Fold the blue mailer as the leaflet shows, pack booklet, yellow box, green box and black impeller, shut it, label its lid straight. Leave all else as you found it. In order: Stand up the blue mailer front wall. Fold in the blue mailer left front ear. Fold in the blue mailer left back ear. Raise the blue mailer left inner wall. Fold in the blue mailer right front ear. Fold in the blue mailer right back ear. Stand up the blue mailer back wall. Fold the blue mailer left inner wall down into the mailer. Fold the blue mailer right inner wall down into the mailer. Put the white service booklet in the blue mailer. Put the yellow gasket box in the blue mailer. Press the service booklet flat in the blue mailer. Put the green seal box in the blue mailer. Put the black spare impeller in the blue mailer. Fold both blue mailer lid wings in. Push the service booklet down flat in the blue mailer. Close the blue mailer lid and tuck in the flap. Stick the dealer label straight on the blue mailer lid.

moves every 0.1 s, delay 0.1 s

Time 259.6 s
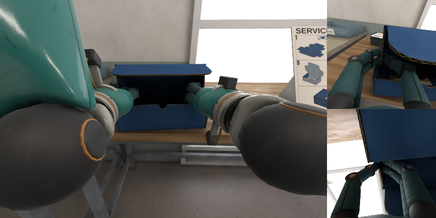C526 R523526331496511599400494497008t500486645i512510646m488511646e600525264 L472524328489510599599494512000t500507645i512493646m488492647e456454301 E499526

R501500500499499498500t500494500i500506501
R502499499t500498500
R502498498499500498500
R502497494499500498500t500501500
R503494488497501498500
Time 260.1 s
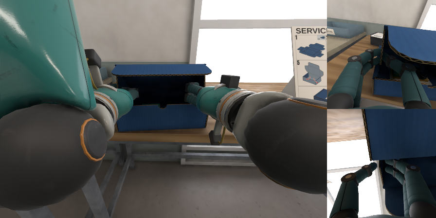C526 R524525329496512599400497496017t500481645i512516647m488516646e601524264 L472524328489510599599495512000t500507645i512493646m488492646e456454301 E499526

R510494485496505498500t500498500i500503500m500504500
R523496487496511497500
R534497495494514497500i500503500
R541496507491512498500
R540492519485508499500t500496500i500494497m500503500 Lt500486493i500507497
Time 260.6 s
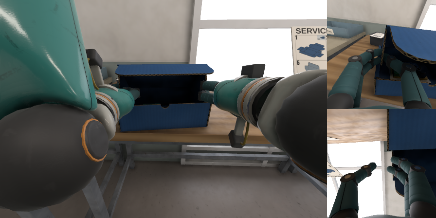C526 R537523326511523597401501511033t500480645i512540650m488520646e603524261 L473524328490510599599494511000t500510646i512496645m488494646e456454301 E499526

R532486527478501500500i500481495e514482507 Li500505498m500508496
R523479530474496501500t500501500i500497498m500499500e504487510 Lt500482491i500502499m500505498
R514474524473492500500t500507498i500497499m500495499e494485522 Lm500502499
R506468518472489497500t500513497i500488501m500490498e490474537 Li500506497m500504498
R497463512472485495500m500492498 Lt500482492m500505498
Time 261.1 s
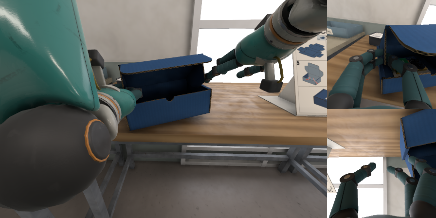C526 R544513337502565576400506497043t500483644i512569644m488517645e603515272 L473524328490510599599494511000t500512646i512496645m488498644e456454301 E499526

R489456505472481494500t500510496i500477503m500492497e484449549 Li500509496
R481457498472475491500t500483503i500462502m500515502e488435546 Lm500504498
R472465494473469488500i500459500e489427539 Li500511495m500503499
R463478492476466486500t500480504i500456497m500518503e484430532 Li500512494m500502499
R457491491479463486500t500490501i500459493e476439526
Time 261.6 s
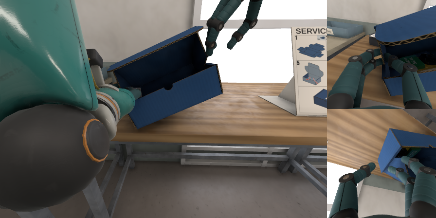C526 R531497335491594534417512446040t500472646i512532647m488527647e595482294 L472524328489510599599494511000t500511646i512496645m488497645e456454301 E499526

R452501491481460488500t500494500i500494499m500506500e467448522 Lt500484493m500507497
R449502491481457490500i500510502e460450518 Lt500485493i500509495m500510495
R451502492481457493500t500496500i500517504m500504500e455453514
R455501494481459496500i500512502e452460510
R463501495483465499500e455471506
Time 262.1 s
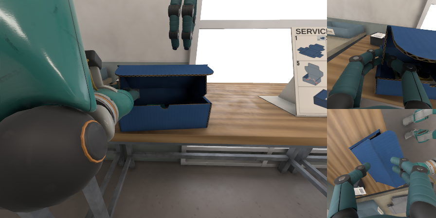C526 R506498329499600493481493402051t500465646i512532647m488534647e573456303 L472525328489510599599495512000t500511646i512497645m488495645e456454301 E499526

R473500497488475501500e465484503
R485499499493485501500
R494501500
hold
hold
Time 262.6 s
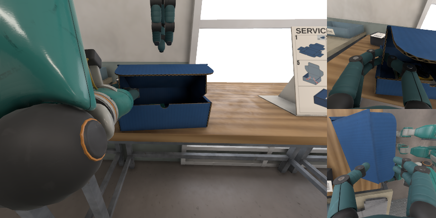C526 R498498328501598481506481402053t500464646i512534647m488535647e562452304 L472524328489511599599495512000t500511646i512497645m488495645e456454301 E499526

hold
R501502500
R501506500
R501511501501499500500
R502515501
R502516501 Lt500486494m500511495
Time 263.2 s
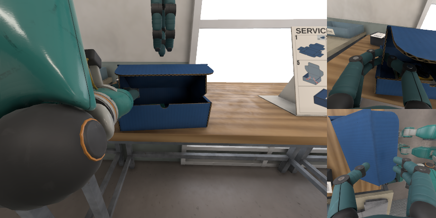C526 R498502328502598482507482402053t500464646i512534647m488535647e563455304 L472524328489511599599495512000t500511646i512497645m488495645e456454301 E499526

R502516501 Lt500489495i500507496m500508496
R502514501 Lt500496499i500502499m500503499e504498499
R502511501501500500500 Lt500501500i500499500m500499500
R501506501 Lt500502500i500498500m500498500e508496498
R500503500 L500500500500500501500t500503500i500497500m500497500e511495497
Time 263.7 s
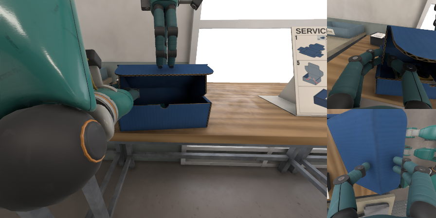C526 R499509329501598483507483402053t500464646i512534647m488535647e564458304 L472525328489511599599495512001t500513646i512495645m488494645e458453300 E499526

L500500501t500504499i500496500m500496500e511494497
L500500501499501501500t500505499i500491501m500492501e508495497
L501499501499501501500i500491501e508493497
L500499501499501502500t500502500i500493501m500494501e510493496
L500499501499501502500
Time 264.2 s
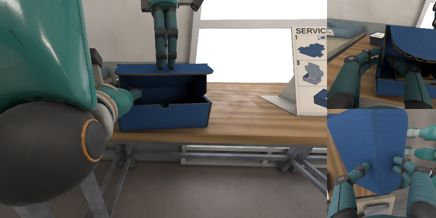C526 R499509328501598483507483402053t500464646i512534647m488535647e564458304 L472524329490511599599497510015t500518645i512486646m488486646e463450298 E499526

L501499500499502502500
L502497495498502501500e505493497
L501495490498500500500t500502500i500497501m500497501e508491496
L495494485497495501500e511491494
L486495483496490501500i500497500e512491493
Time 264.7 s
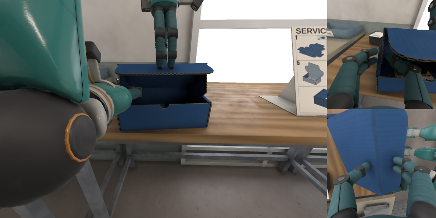C526 R499509329501598483507483402053t500464646i512534647m488535647e564458304 L472523325489515598599500511019t500519646i512483647m488482647e467446296 E499526

L472496489495486501500m500499500e506486494
L459497498493484501500t500502500i500496500m500496500e490480498
Re500500500 L459493509488490499500t500503499i500496500e469463498
L467490517482498496500t500500499i500499500m500499500e445449494
L477487523478503494500t500504499i500495500m500495500e421442486
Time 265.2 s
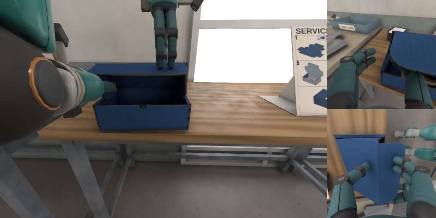C526 R499509328501598483507483402053t500464646i512535647m488535647e564458304 L454520326473534590596503528029t500525646i512479647m488479647e456430294 E499526

L487484527476507493500t500503499i500496500e409446474
Rm500499500 L496482532476509493500t500504499i500495500m500494500e413459466
L505480543477512492500t500505500i500496500e428473466
Rt500503500 L513482549478513491500t500507500i500494500m500495500e454489477
Rt500504499i500497499m500498499 L519487545481512492500t500506500e482499492
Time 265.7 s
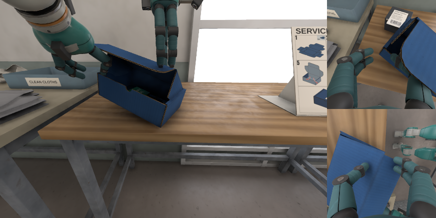C526 R499508329501599483506483402055t500463646i512535647m488536647e565458304 L452512345493570571599500510041t500531645i512473647m488473647e417412280 E499526

R499504499499499500500t500507499i500495499m500495499 L522495538485510494500t500505500i500497500e501505504
R500503499t500501500i500501500m500499500 L523500534487509495500t500505500i500496500m500496500e508511512
Ri500502501m500501501 L527505532487510495500i500497500e506522519
L530511530487510495500e498538525
Rt500498501i500501500m500501500 L531520527485511494500t500503500i500497500m500497499e497553530
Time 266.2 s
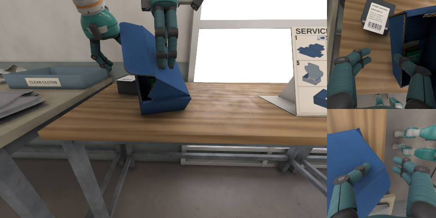C526 R499509329501599483507483402051t500466645i512534647m488534647e564458304 L466512363513586550599489493052t500537645i512467647m488468647e417422287 E499526

L530528525484512493500t500501501
Rt500498501 L527529519486511494500t500500501m500498500
L520524510491508496500t500498500
Rt500497500 L511514504496505498500t500498500
L504506501499502499500
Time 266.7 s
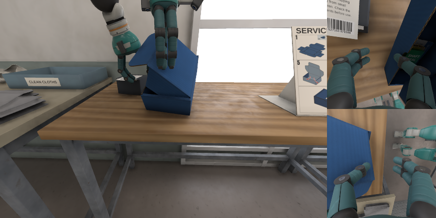C526 R499508329501598483507483402052t500465646i512534647m488534647e564458304 L478524371528592526595476481054t500537645i512465647m488465647e421446298 E499526

L501502500t500499500
hold
hold
R500501502t500498500 L501501501t500498500i500502500m500502500
R501500504 L502502502t500494499i500504499m500505499
R502500506 L503503503501501499500t500489498i500508499m500508499
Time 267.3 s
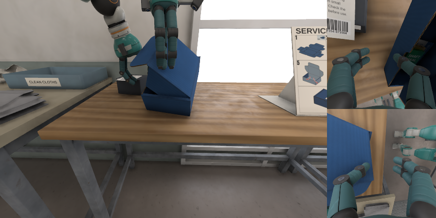C526 R499508329501598483507483402052t500465645i512534647m488534647e564458304 L478525372529592526595476481052t500535645i512466647m488466647e421447299 E499526

R503499509 L504504504t500489498i500509499m500509499
R503499510 L504505505501500498500t500501501i500500501m500500501
R503499510 L505505505501500498500t500498501i500502500m500503500
R503499511 L505506505502500498500t500493499i500506499m500506499
R503499511 L506505505502500498500m500508498
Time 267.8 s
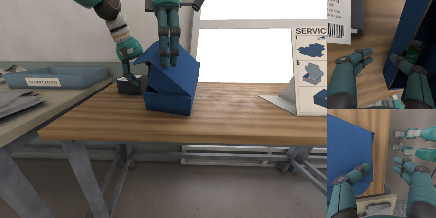C526 R501508334501598483507482402051t500466645i512534647m488534647e563458304 L480527374533591527594472479037t500527645i512472646m488473646e422451300 E499526

R503500511t500496501 L506506504501500498500t500488497i500510498m500510498
R503500511t500495501 L506506503502500498500
R503501511t500494501 L506507503502500498500t500492498i500508499m500508499
R503501511t500492501 L506506502502500498500
R503502511t500491501 L506507501502499498500t500495499i500506499m500506499
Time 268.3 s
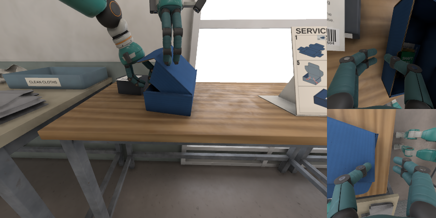C526 R503507339502598482507482402049t500468645i512534647m488534647e561458304 L482530377538588527592467479010t500512642i512484644m488485644e423456300 E499526

R502502511t500490501 L506507501502499498500t500497500i500504500
R501503511e493497500 L507506500502499498500t500495499i500505499m500505499
R500503510t500490501 L507506499502499498500t500495499i500505499m500505499
R500503507t500489501 L505505499t500495499i500505499
R500503505 L504503500502499501500t500509505i500494503m500493503
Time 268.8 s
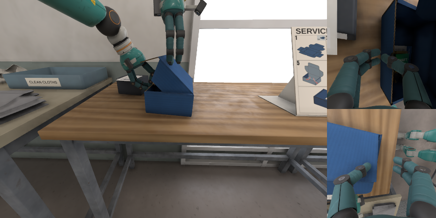C526 R505508345502598483507483402050t500467645i512534647m488534647e559457304 L484534377543585528590461480000t500506640i512491643m488492643e421460300 E499526

Rt500488501 L504501500t500511505i500493504m500493504
hold
Lt500506502
Rt500489502
Lt500505502
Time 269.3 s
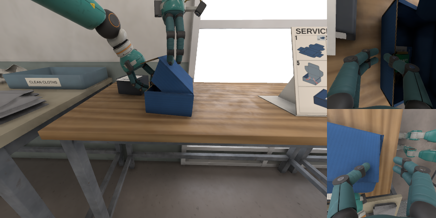C526 R505508345502598483507483402052t500465645i512534647m488534647e558457304 L484534377544585529590461480011t500514645i512485647m488485647e421460300 E499526

L503500499
L502500498500500501500t500507502i500498500m500498500
Rt500490501 L499500498t500507501
L496500497t500507501
Rt500493500 L492499493501499501500
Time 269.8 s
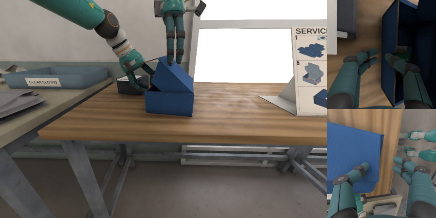C526 R505508345502599483507483402056t500461646i512534647m488534647e558457304 L483534377544585529590461480017t500518646i512484647m488484647e420460300 E499526

Rt500495500 L489497489t500506501i500497500m500497500
Rt500498500 L486495485500500500500t500502500
Rt500500499 L484493481500501501500t500499499
Rt500502500 L479489478498501504500t500497499
Rt500503500 L476483476496502508500t500499499i500498500m500498500e486469488
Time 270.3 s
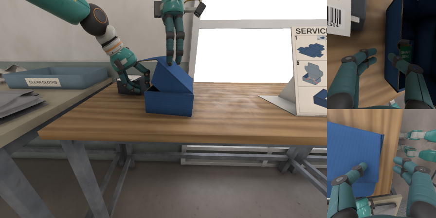C526 R505508345502599483507483402060t500458646i512534647m488534647e558457304 L476532369543586529590462479024t500522646i512481647m488481647e409452295 E499526

R499501500t500504500 L475478476494504512500m500498500e492468489
R498502500t500505500 L477478478494504514500
R495504500 L483485485495503510500
R493507500t500504499 L492492493497502505500
R492509501t500503499 L497498498
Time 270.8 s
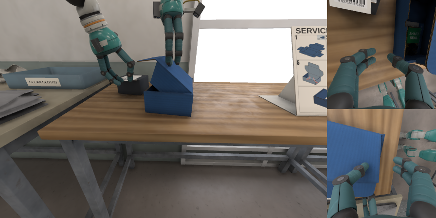C526 R503509346501599483507483402054t500463646i512534647m488534647e556458305 L465522358528594520595477477025t500522645i512479647m488479647e406440291 E499526

R492509501
R494508500
R496506500
R499502500
R503497499
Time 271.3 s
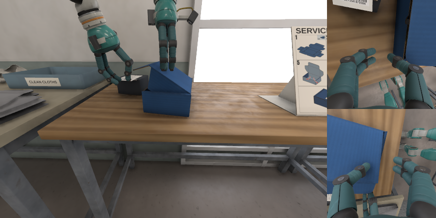C526 R500513346502599483507483402052t500465645i512534647m488534647e554459305 L464522358527594519595478477025t500522645i512479647m488479647e407440291 E499526

R507492499t500500501
R509489499
R510489498
R511489498t500499500
R512490498
